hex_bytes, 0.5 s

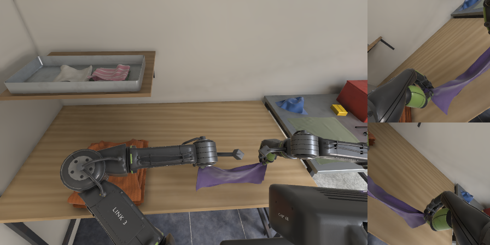R 319 598 478, 1 100 -1, -13 1 99, 0, tips 16 44 122, 21 58 126, 4 55 124, -13 51 122, -28 52 110. L 77 600 458, 0 100 1, 0 1 -100, 0, tips 17 -47 121, 23 -58 125, 5 -56 124, -13 -52 122, -28 -54 109. Base. Camera 777, 1 65 76, 100 -1 0

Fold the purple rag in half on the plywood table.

800800800800800800FFF8018137F88008008008008008008007F48008007F4800800800800800800800FFF800800800800800800800800800800800800800800800800800800
